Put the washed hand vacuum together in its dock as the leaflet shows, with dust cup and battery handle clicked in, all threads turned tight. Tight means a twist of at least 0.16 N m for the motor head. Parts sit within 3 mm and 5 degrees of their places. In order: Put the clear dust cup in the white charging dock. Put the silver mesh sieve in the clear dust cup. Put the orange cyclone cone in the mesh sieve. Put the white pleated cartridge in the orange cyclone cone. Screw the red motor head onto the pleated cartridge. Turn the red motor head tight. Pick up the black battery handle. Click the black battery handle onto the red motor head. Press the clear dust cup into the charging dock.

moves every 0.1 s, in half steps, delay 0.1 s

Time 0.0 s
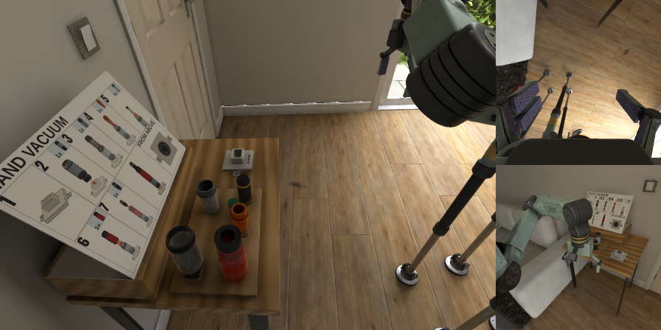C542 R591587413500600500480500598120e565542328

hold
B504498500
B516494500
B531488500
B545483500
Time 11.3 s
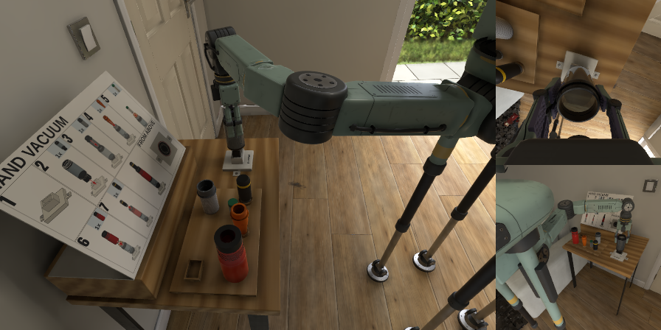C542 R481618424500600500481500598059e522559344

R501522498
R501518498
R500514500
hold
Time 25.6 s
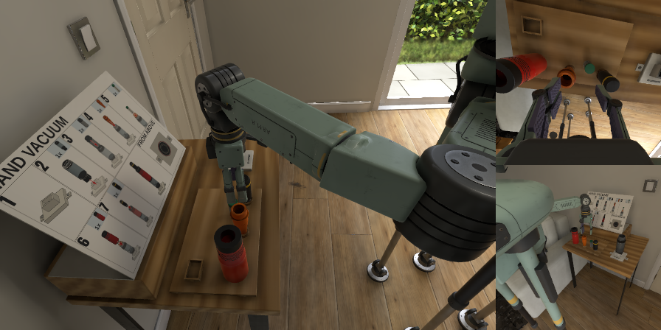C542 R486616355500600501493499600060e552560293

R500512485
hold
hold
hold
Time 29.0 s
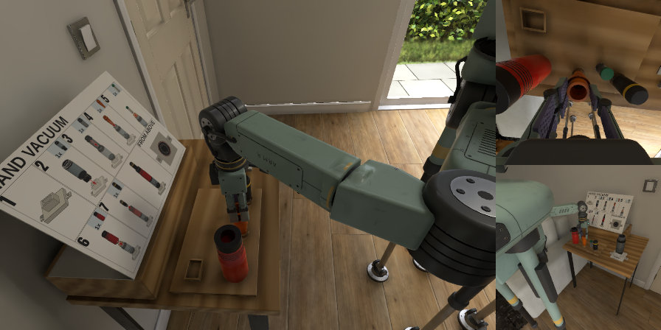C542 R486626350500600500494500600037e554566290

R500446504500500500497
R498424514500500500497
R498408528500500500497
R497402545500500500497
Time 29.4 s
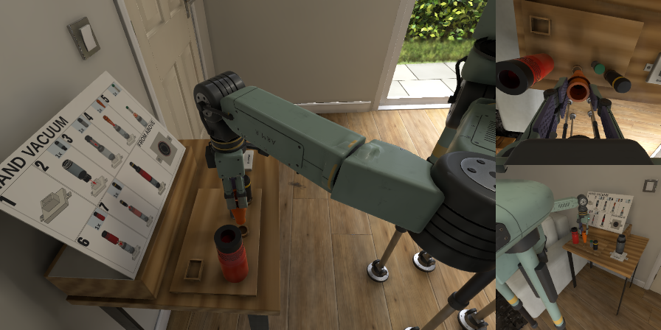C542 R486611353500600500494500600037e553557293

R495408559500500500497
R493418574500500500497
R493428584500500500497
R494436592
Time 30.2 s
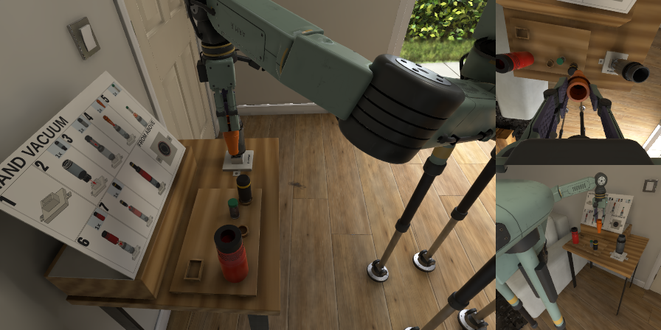C542 R483583388500600500494500600037e537542319

R492474610
R491480612
R492486610
R493496598
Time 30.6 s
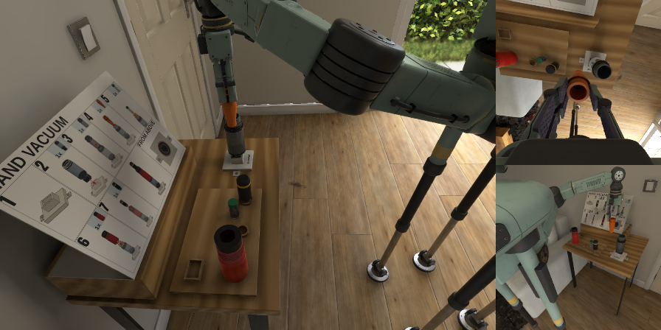C542 R482579408501600500494500600037e532539333

R495504579
R496512553
R498514530
R497510512
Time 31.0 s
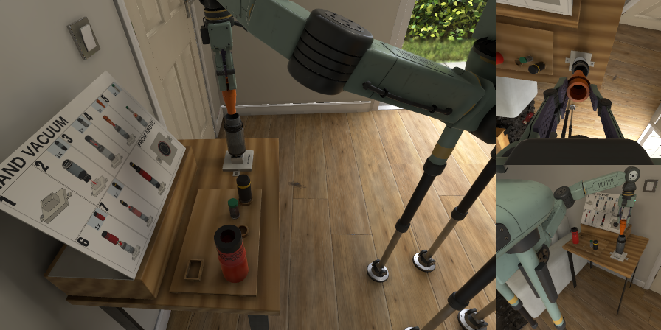C542 R481580423500600500494500600037e528539348

R498504504
hold
hold
R500504500
R500506500498500499500
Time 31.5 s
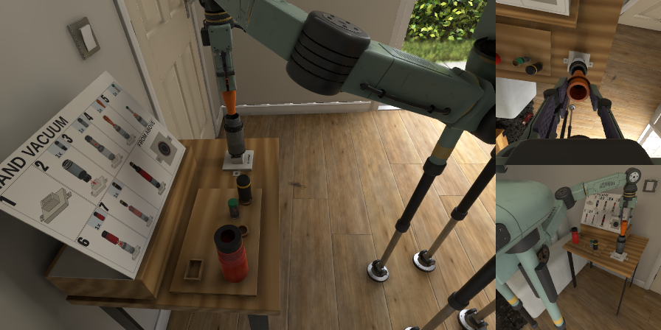C542 R481581424500600500494500600037e527540349

R500510500
R499510502
R500514500
R500520500
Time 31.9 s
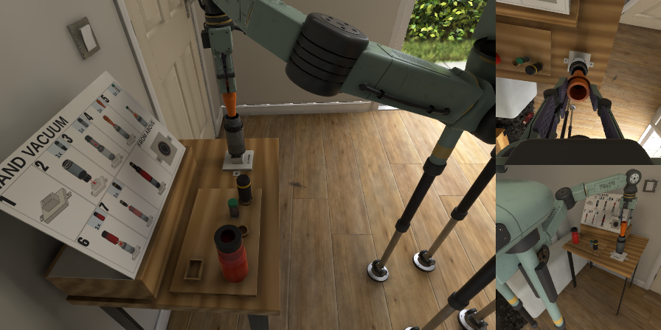C542 R481582424500600499494501600037e527540350

R500532500
R500542500
R500552500
R500556500
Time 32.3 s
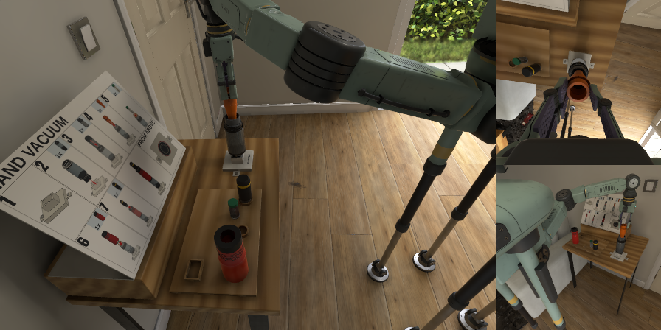C542 R481588424500600499494501600037e526543348

R500556500
R499548497
R501536498
R500522500
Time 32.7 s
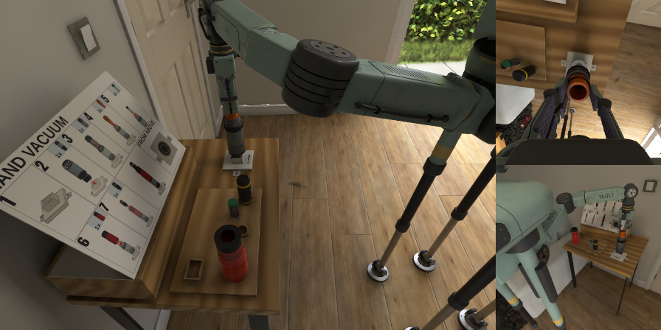C542 R481600424500600499494501600037e525548346

R500514500
R500512500
hold
hold
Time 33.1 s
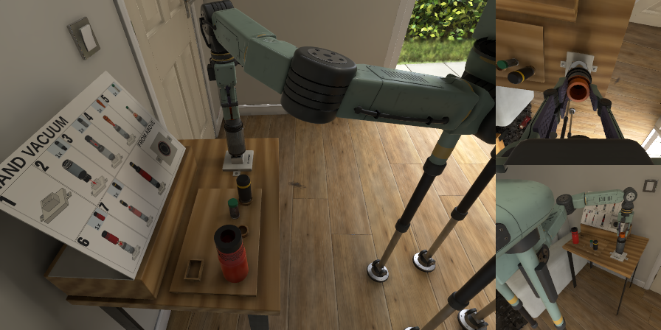C542 R481603424500600499494501600037e524550346

R500502500500500500524
hold
hold
hold
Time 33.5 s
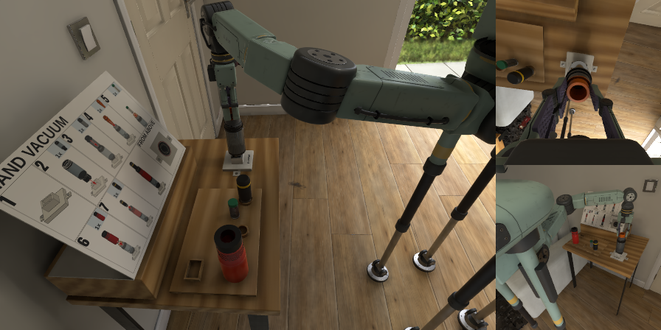C542 R481604424500600499493501600043e524550346

hold
hold
R499498502
R499488502
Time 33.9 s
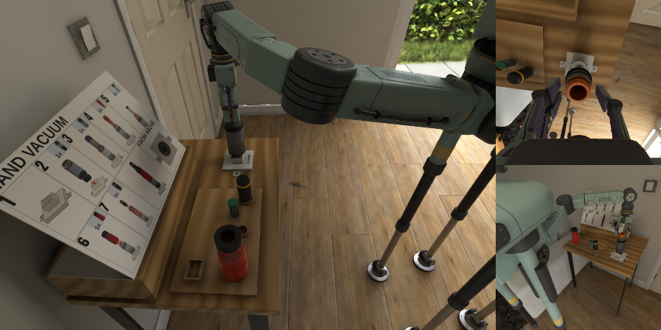C542 R481604424500600499493501600061e524550346

R501474498500500500488
R501458487
R500450471500498500500
R500462441500494500500
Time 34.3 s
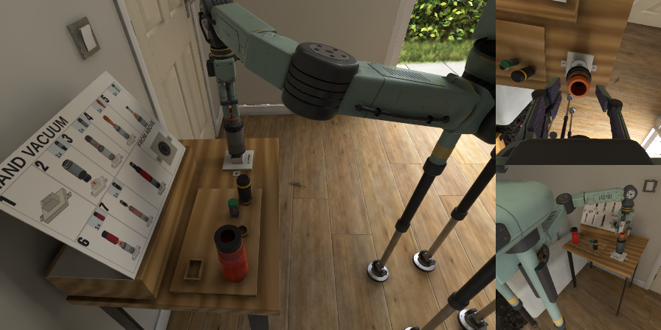C542 R481599423500600499494501600061e525548346

R500486412501488498500
R500510393501484498500
R501526391500484500500
R500540393500482500500e535510413
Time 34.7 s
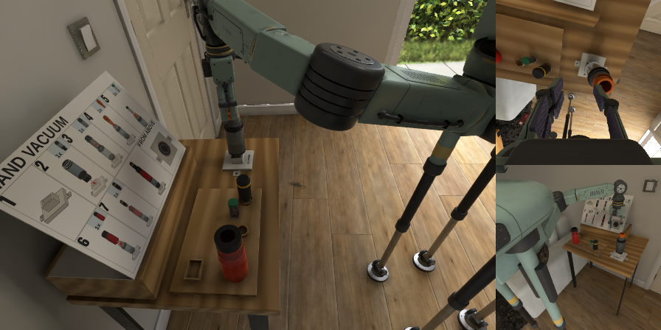C542 R481595407500600500486500599049e529546332

R500548397501482498500
R501556400499482497500
R501562404498482499500
R501570410500482500500
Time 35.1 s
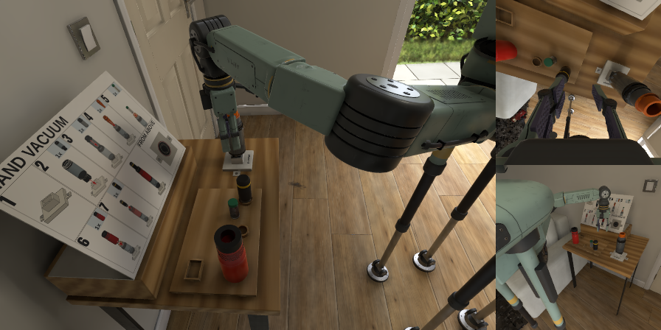C542 R481604385501600500474500596049e536549315

R500574417500484500500
R500578432500486500500
R501574450500490500500
R501560470
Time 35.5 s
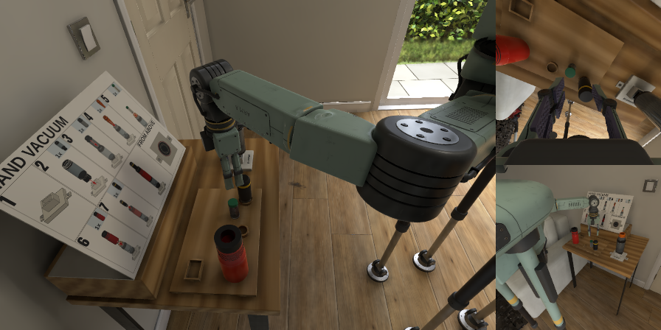C542 R481622367500600501461500592049e544558301

R499538487
R501518498
hold
hold
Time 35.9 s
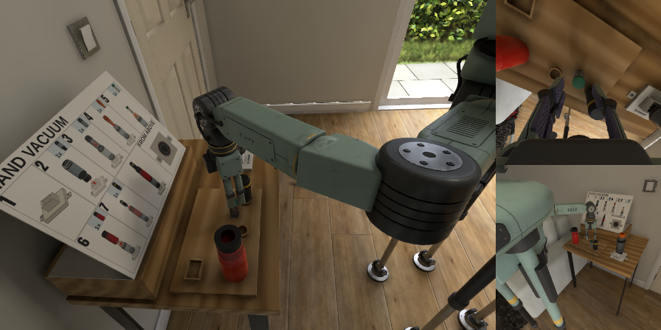C542 R481629364500600501461500592049e544561300

hold
R498508499
R496520498497500501500
R496532498
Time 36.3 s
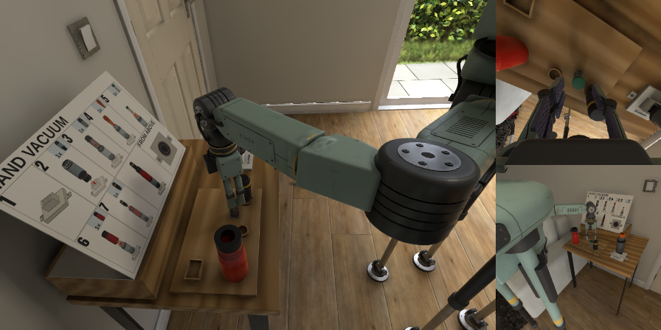C542 R481630364500600500461500592049e544561300

R498538499
R498534499
R500524500
R500514500
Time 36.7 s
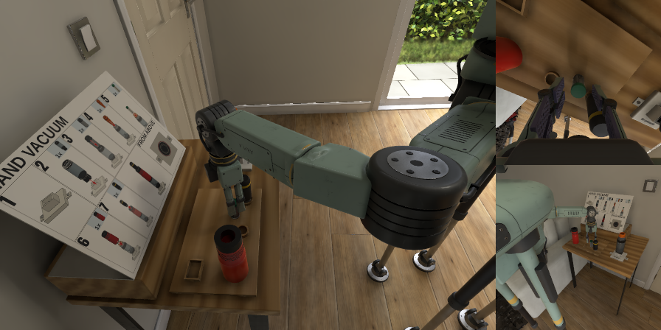C542 R480637364500600499461501592049e543564301

hold
R500500500
R500498500500500500473
hold
hold
